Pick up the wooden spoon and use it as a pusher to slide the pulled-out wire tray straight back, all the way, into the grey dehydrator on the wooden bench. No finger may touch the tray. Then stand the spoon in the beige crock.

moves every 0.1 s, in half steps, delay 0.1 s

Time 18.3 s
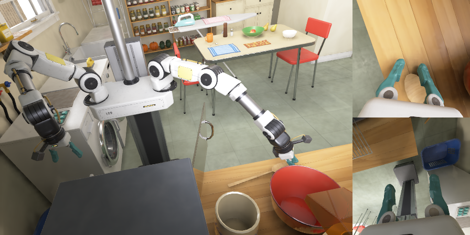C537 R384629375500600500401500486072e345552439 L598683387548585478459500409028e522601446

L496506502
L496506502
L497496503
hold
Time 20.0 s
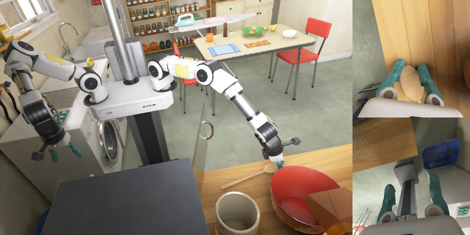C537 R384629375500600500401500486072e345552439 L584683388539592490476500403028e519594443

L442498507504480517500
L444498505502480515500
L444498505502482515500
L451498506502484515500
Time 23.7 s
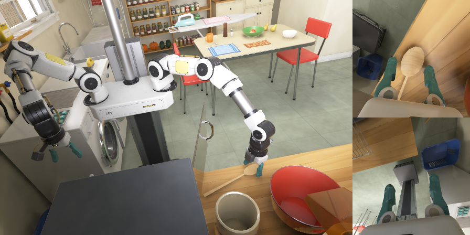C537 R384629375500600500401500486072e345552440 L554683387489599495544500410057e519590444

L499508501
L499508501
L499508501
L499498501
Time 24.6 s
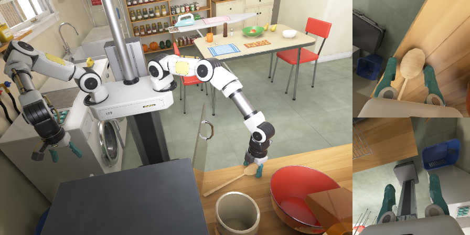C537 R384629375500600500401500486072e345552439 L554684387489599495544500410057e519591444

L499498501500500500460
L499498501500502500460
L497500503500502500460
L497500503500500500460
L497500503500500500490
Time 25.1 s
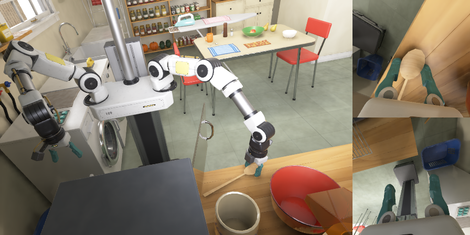C537 R384629375500600500401500486072e345552439 L554684387489599495543500410041e519591444

L497500503500500500490
L497500503500500500490
hold
L497500503503500494500
L497498503507500487500
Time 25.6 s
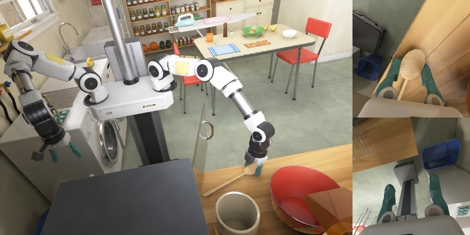C537 R384629375500600500401500486072e345552439 L554684387489599495543500410041e519591444

L499498501510500480500
L499494501510498480500
L499490501506494484500
L500486503504488493500
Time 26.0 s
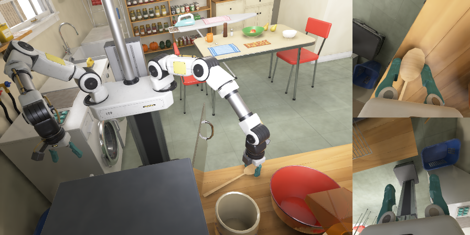C537 R384629375500600500401500486072e345552439 L554684387501600501544500410041e516588441

L500480503501480499500
L499476501500474500500
L497474503500476500500
L497474503500482500500
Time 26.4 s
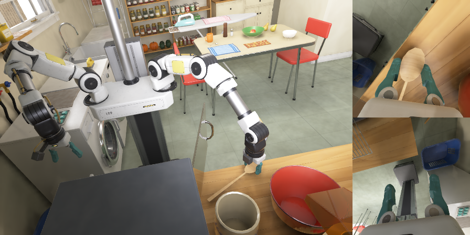C537 R384629375500600500401500486072e345552440 L555680387503600502556500417041e514585440

hold
L499492501
hold
hold
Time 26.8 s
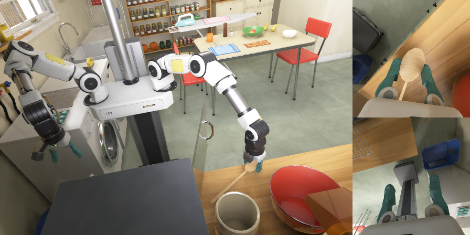C537 R384629375500600500401500486072e345552440 L554678387503600503561500421041e514583440

R499496501 L499494501
R497486503e500488497 L499484501e500490500
R497472503e500474497 L499470501e500474500
R497456503e500460497 L500456503e500460500
R500446503e501454499 L499444504e499452499
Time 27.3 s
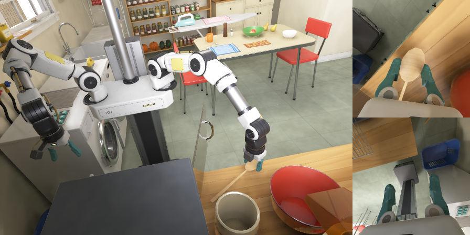C537 R384626375500600500401500486072e345550440 L554675387503600503561500421041e514581440

R499442501e501452501 L497440503e497448500
R497446503e501454499 L499446501e499454499
R497450503e500456497 L499450501e500456500
R497452503e500456497 L499450501e500456500
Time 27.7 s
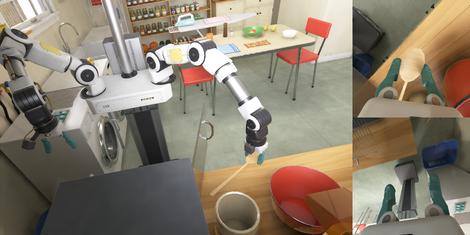C537 R384616375500600500401500486072e345540440 L554665387503600502561500421041e513571440

R499456501e500458497 L499452501e500458500
R497456503e500458497 L499454501e501460499
R500456503e500456497 L497454503e501458499
R497454503e500456497 L497454503e500458497
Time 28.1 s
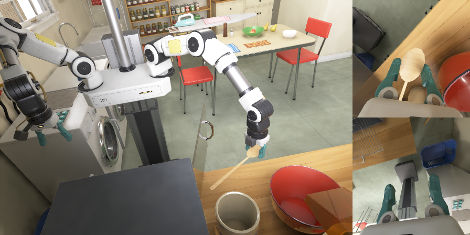C537 R384607375500600500401500486072e345531440 L554655387503600502561500421041e513562440

R497454503e500456497 L499452501e499458499
R497456503e500458497 L499456501e500460497
R500464503e501458493 L499462501e500464497
R499476501e501470493 L497476503e501476496
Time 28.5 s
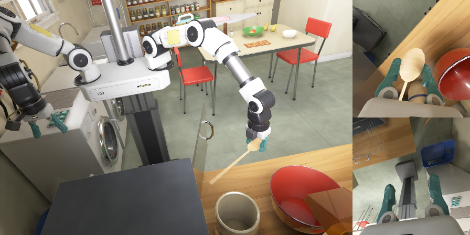C537 R384598375500600500401500486072e345522440 L554647387503600502561500421041e513553440

hold
hold
L499496501
hold
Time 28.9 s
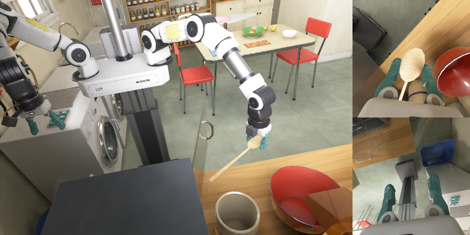C537 R384595375500600500401500486072e345519439 L554644387503600503561500421041e513550440

hold
R499498504 L492482509499498499500
L485462513499494499500
L478434521494486497500
L473414527490478496500
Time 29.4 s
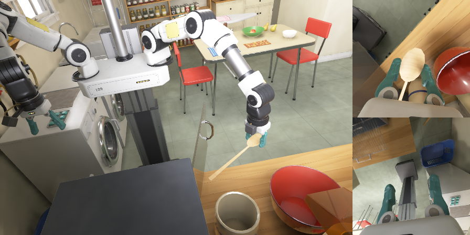C537 R384595375500600500401500486072e345518440 L553641388504600502562499422041e513545441

L466400531488470495500
L458394534488468495500
L446398535493472496500
L435406538494474497500
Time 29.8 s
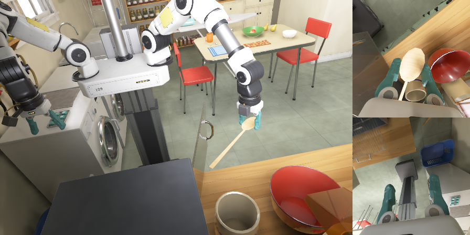C537 R384595375500600500401500486072e345518440 L547623394508600495575491434041e506526448

L422418534499478499500
L409430531503482497500
L398444523507486495500
L389458514508488494500
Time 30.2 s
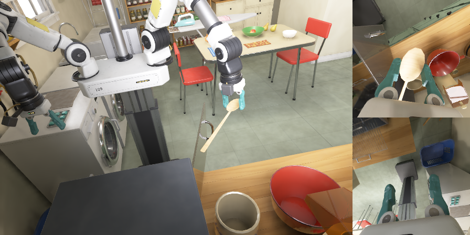C537 R384595375500600500401500486072e345519439 L533607400511599494584487447041e492511457

L384478508510488493500
L383494503511486494500
L384512502511484494500
L388524503511484494500
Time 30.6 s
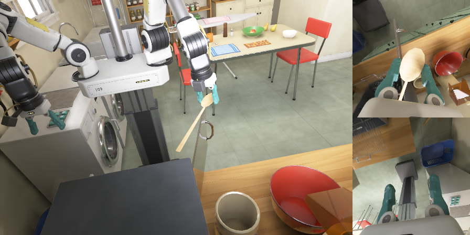C537 R384595375500600500401500486072e345519439 L511602402517599501587485453041e480505461

L391538503510484493500
L393548504507482493500
L397554506504478493500
L400558508502476491500
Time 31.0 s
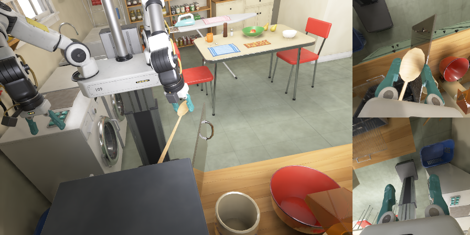C537 R384595375500600500401500486072e345518439 L490609402522597510591483463041e474506456

L401558510500474492500
L401558510495470490500
L401556510491468489500
L404554512490466488500
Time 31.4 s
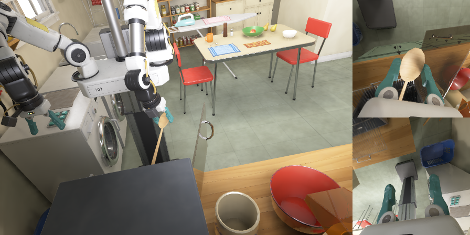C537 R384595375500600500401500486072e345518440 L470621403526595514595477480041e466512446

L413548512485468486500
L421544512480468487500
L427542517477468487500
L430538526478470488500
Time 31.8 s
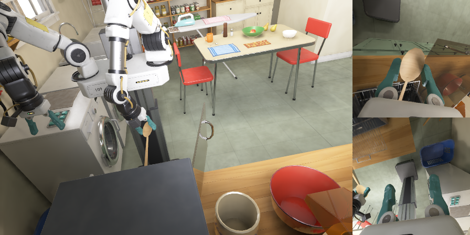C537 R384595375500600500401500486072e345518440 L452631405532594512594467504041e453518440

L428536545481472491500
L429536565484474496500
L436536585492480503500e457510515
L444532596499486510500e472506512
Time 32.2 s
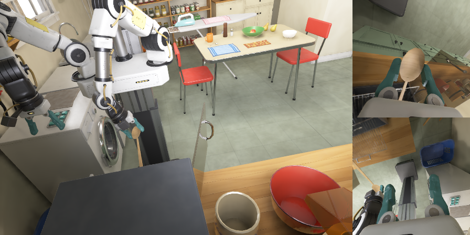C537 R384595375500600500401500486072e345518440 L437639413537593507589463526041e440523442

L456532592505492513500
L466532578508496512500
L479534549508498512500
L491530522
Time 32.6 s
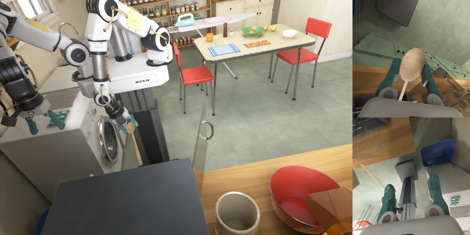C537 R384595375500600500401500486072e345518439 L428646430530595510589468532041e434524444

L497518506
hold
hold
L503498503
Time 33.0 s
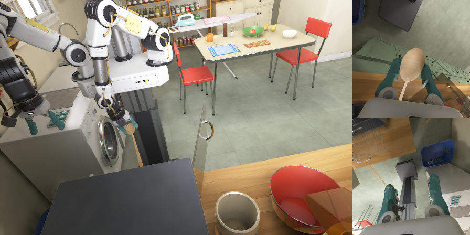C537 R384595375500600500401500486072e345519439 L426651432527595512590470532041e433527442

hold
hold
hold
L504500501
hold
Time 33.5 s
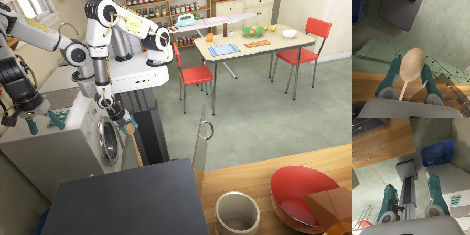C537 R384595375500600500401500486072e345519439 L426651432527596512590470532041e433527442

hold
hold
L503496497
L504494493501500501500
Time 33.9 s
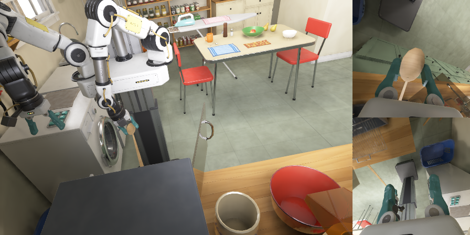C537 R384595375500600500401500486072e345518439 L427651432527595512590470532041e433527442

L507492487
L508490480
L507492474
L506496470
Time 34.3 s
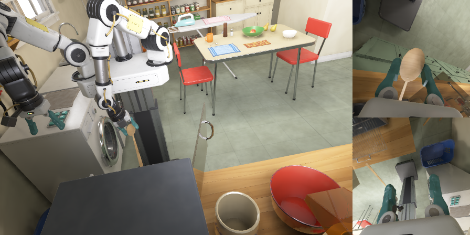C537 R384595375500600500401500486072e345519439 L427649429526596513590471532041e435527441

L507500463
L508498453
L510498444
L512500437
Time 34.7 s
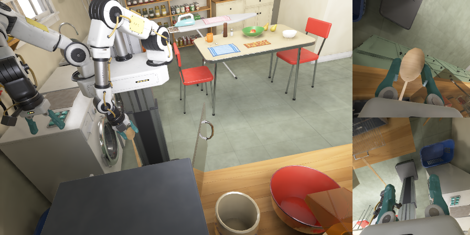C537 R383595376500600500401500486072e345519439 L428649421527595513590470532041e438528438

L511500434
L511500434
L512498437
L512498440
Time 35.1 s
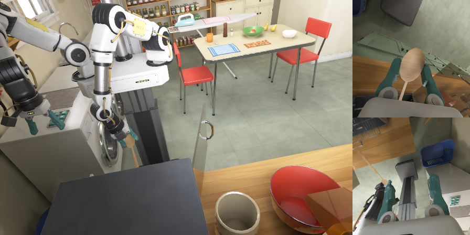C537 R384595375500600500401500486072e345519439 L430649409526595514590470532041e441532434

L510498439
L512500440
L510498444
L509498451
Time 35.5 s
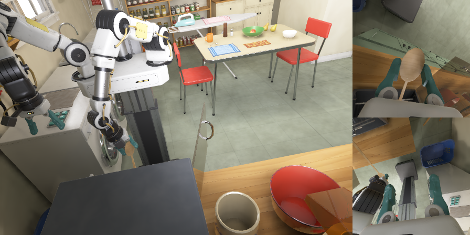C537 R384595375500600500401500486072e345519439 L432650398526595514590470532041e443536430

L507498466
L506498479
hold
hold
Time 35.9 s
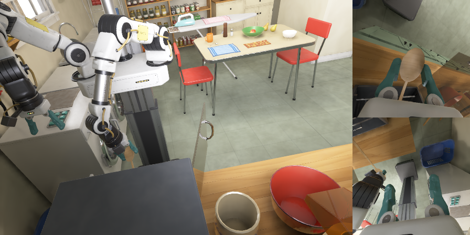C537 R384595375500600500401500486072e345519439 L432649392526596513590471532041e444539428

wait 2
L501500496497500500500
L503500494
L504500493497502500500
L503498494
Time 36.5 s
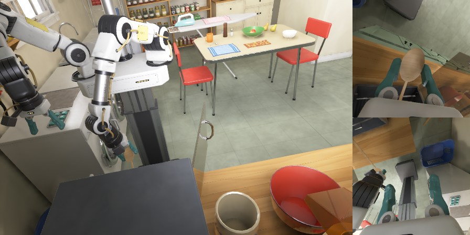C537 R384595375500600500401500486072e345519439 L432650391526596513590471532041e444539428

L503498494
L503498494
hold
L503498494
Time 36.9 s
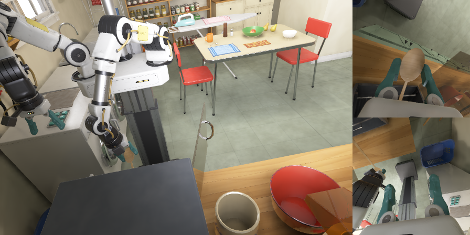C537 R384595375500600500401500486072e345519439 L433649390526596512590471532041e444540428

L503498494
L503498494
L503498494
hold
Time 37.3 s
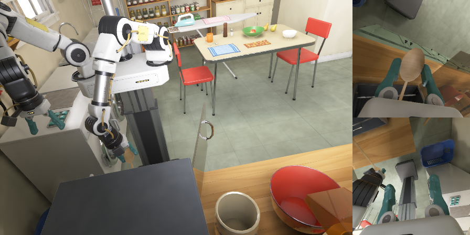C537 R384595375500600500401500486072e345519439 L433649390526596512590471532041e444540428

L501500501
hold
hold
L501498501500500500500
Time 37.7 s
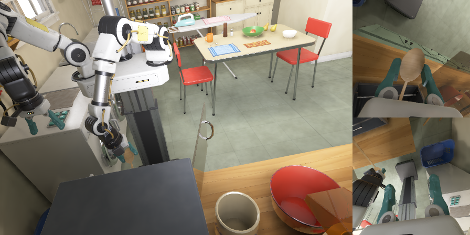C537 R384595375500600500401500486072e345519439 L433650390527596512590471532041e444540428

hold
hold
L501498514
L500498530
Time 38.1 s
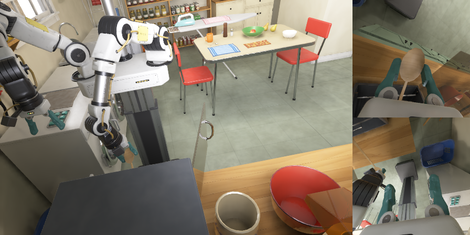C537 R384595375500600500401500486072e345518439 L432650390527596512590471532041e444540428

L496498548
L495498558
L495498555
L496498545
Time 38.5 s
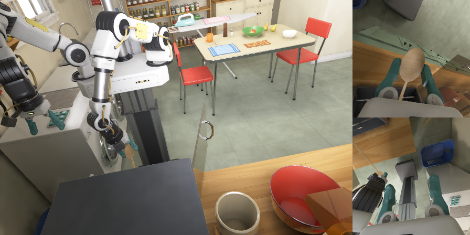C537 R384595375500600500401500486072e345518440 L432650397527596512590471532041e442536430

L498498528
hold
hold
hold
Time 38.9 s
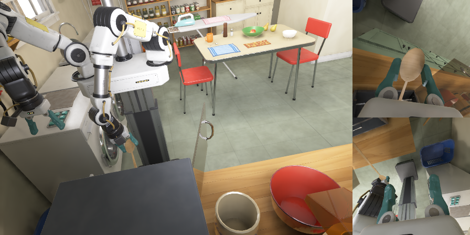C537 R384595375500600500401500486072e345518439 L431650403527596512590471532041e441534432

hold
L502486513497498503500
L504470517493492505500
L509452505489484509500
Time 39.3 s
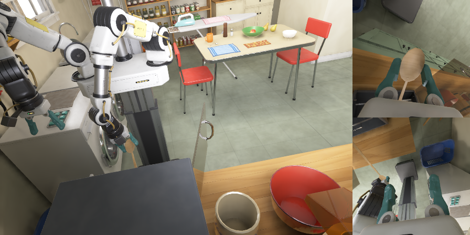C537 R384595375500600500401500486072e345518440 L431649404526596512590472533041e441533433

L516438485485476513500
L521430468479470516500
L522428461479468516500
L521430460478468515500
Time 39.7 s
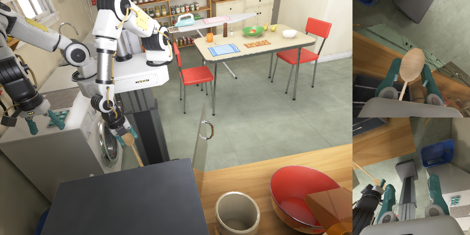C537 R384595375500600500401500486072e345518440 L433638401517598505586483548041e447522438

L522430461478468515500
L525430461477468517500
L527434459477470517500
L531438458477470517500
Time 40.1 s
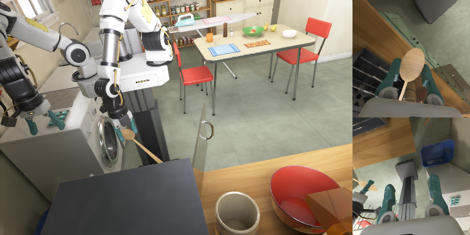C537 R384595375500600500401500486072e345518440 L437624393506600492574501567041e454514446

L534444455475470518500
L539450452475470521500
L540456450475472524500
L545462449475474524500
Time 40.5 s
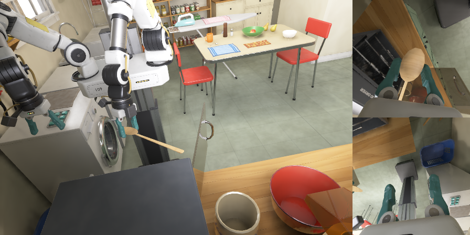C537 R384595375500600500401500486072e345518440 L443613384497597477558521579041e460509451

L546464447477476525500
L549468447477476528500
L552468447479478529500
L555470452480478531500
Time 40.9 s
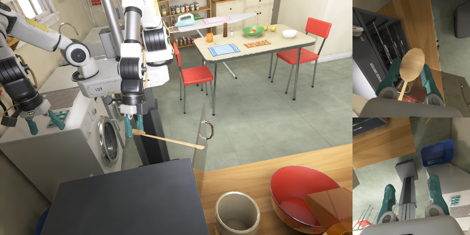C537 R384595375500600500401500486072e345518440 L452606373486591461538542583041e468508452

L555468455481480532500
L556466459482480535500
L555466464483482536500
L555468469485484537500e607536514
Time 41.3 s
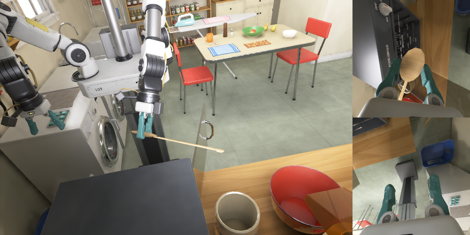C537 R384595375500600500401500486072e345518440 L463600363474581447515557580041e482510453

L556470475485486537500e608544518
L554472479483486539500e601548523
L550474484485488540500e590552523
L549474485487488540500e583558525
